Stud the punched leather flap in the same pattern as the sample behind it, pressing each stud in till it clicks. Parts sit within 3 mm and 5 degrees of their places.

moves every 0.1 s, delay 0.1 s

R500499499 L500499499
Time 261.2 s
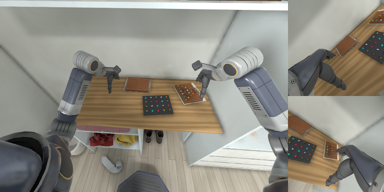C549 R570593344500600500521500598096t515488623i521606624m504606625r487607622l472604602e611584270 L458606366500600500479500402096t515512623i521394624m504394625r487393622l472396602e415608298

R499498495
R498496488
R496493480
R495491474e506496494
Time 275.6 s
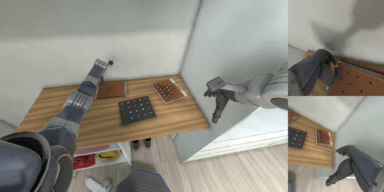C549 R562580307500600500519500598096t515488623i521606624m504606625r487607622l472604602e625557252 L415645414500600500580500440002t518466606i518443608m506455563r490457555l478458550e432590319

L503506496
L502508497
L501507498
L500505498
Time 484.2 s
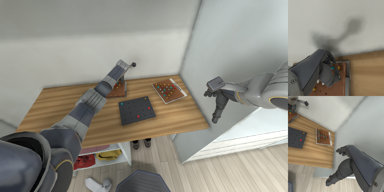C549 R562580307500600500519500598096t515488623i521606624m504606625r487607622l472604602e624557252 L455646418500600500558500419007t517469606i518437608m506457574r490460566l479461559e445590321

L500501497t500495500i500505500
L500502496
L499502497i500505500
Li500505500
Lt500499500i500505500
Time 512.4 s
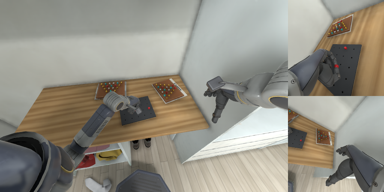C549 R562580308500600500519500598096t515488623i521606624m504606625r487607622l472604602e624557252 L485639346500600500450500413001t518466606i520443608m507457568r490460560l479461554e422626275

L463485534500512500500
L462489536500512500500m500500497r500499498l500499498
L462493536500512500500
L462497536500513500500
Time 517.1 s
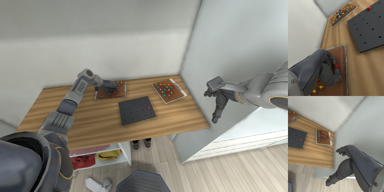C549 R562580307500600500519500598096t515488623i521606624m504606625r487607622l472604602e625557252 L443650389500600500415500448006t518469606i518439608m507456564r490458557l478459551e412601301

L499491497t499495500i500505500
L499494498i500505500
L500497499t500498500i501505500l500500501
Li501505500
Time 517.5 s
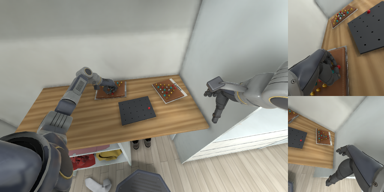C549 R562580307500600500519500598096t515488623i521606624m504606625r487607622l472604602e625557252 L442647388500600500415500448000t517464606i518443608m507456573r490460565l479461560e411601301

L500500499t500498500
L500501499t500497500i500502499
L500502499t500496500
L500505499t500496500i500501500
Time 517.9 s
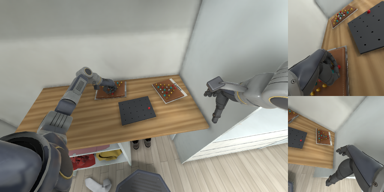C549 R562580307500600500519500598096t515488623i521606624m504606625r487607622l472604602e625557252 L442647388500600500415500448000t517461607i519448608m507456574r490460566l479461560e411601301

L500508498t501498498i501503498
L499512497t501493496i501508496m500500498r500499498l500500498
L498517496t503481487i504518487m500500497r500500497
L498521496t505472478i506525479m500500497l501500497
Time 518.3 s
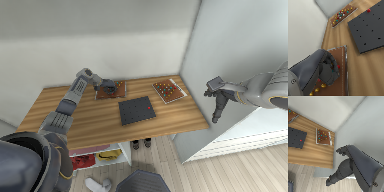C549 R562580308500600500519500598096t515488623i521606624m504606625r487607622l472604602e624557252 L442649389500600501415501448000t517460605i519449606m507456573r490460564l479461559e411602302

L497525495t506471476i507526477m500500497r500500497
L496527494t506471477m500500497r500500497l501499498
Lt506472478i507527479m500500497r500500497l500500498
L497526495t505473480m500500497r500500497l500500498
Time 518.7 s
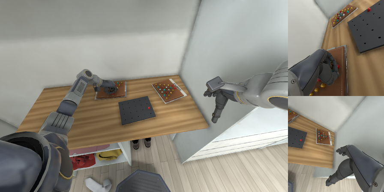C548 R562580308499600501519500598096t515488623i521606624m504606625r487607622l472604602e624557254 L442650390501600503415502447000t518458602i520447604m507456569r491460561l479460556e411602303

Lm500500497l500500498
Lm500500497r499499498l500499498
L498520496t505476483i506525484m500500499l500500499
L500510497t502490495i502512495m500500502r500500502l500500502e498499500
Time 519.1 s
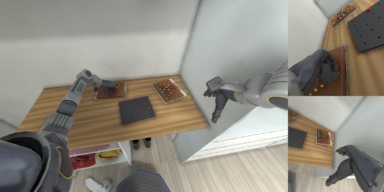C548 R562580308499600501519500598096t515488623i521606624m504606625r487607622l472604602e624557254 L442650390501600503415502447000t517458602i520447604m507456565r490460558l479460553e411602303

L500501498t501506503i499494502m499500504r500501504l500501503
L501494499t500514503i498487503m499499506r500500507
L502486498500500500500m500500506l500500502
L504479496m500501505
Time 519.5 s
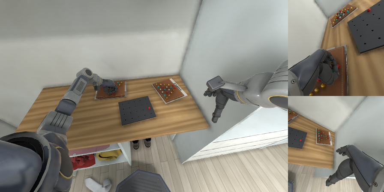C549 R562580307500600500519500598096t515488623i521606624m504606625r487607622l472604602e625556251 L443647388500600500415500448004t518466606i518439607m506456570r490460564l478461556e411600301

L509477493500498500500m500501503r500500502l500500502
L517477490500496500500r500500501
L527480487500494500500l501500502
L536482483500492500500
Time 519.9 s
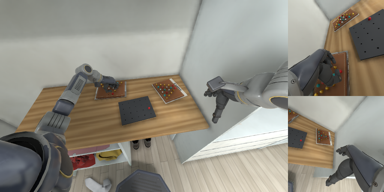C549 R562580307500600500519500598096t515488623i521606624m504606625r487607622l472604602e625557252 L448638385500600500417500444011t518472606i518435608m506457574r490460566l478461558e409602299

L541485479500491500500e501508493
L543489478500491500500
L544493477500491500500
L545496477500490499500
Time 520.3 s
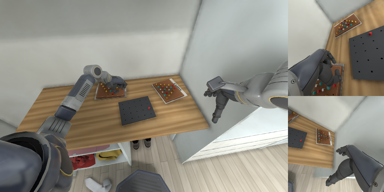C549 R562580307500600500519500598096t515488623i521606624m504606625r487607622l472604602e625557252 L466632376500600501426500433011t518472606i518435608m506457574r490460566l479460559e411606296

L545499477499490499500
L545502478499491500500e515507504
L544505478500491500500e516507505
L544508478500490500500e520509505
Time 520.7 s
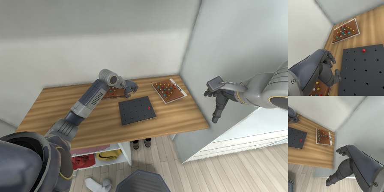C549 R562580307500600500519500598096t515488623i521606624m504606625r487607622l472604602e625557252 L486632366500600500436500423011t518472606i518435608m506457574r490460566l479460559e418610297

L541512479500490500500e522510504
L537515481500492499500e522510502
L530519484500494499500e519510499
L521520488500495500500e514509496
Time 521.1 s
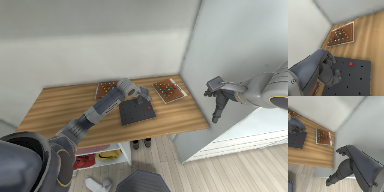C549 R562580307500600500519500598096t515488623i521606624m504606625r487607622l472604602e624556252 L504638357500600500447500415011t518472606i518435608m506457574r490460566l479460559e427615298

L513519492500497500500e509507495
L506515496
L501509498
hold
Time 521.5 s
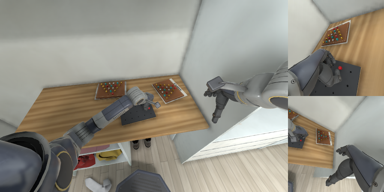C549 R562580307500600500519500598096t515488623i521606624m504606625r487607622l472604602e624557252 L509646354500600500450500413011t518472606i518435608m506457574r490460566l479460559e429617295

L499500500
hold
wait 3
L499500499
L498500500
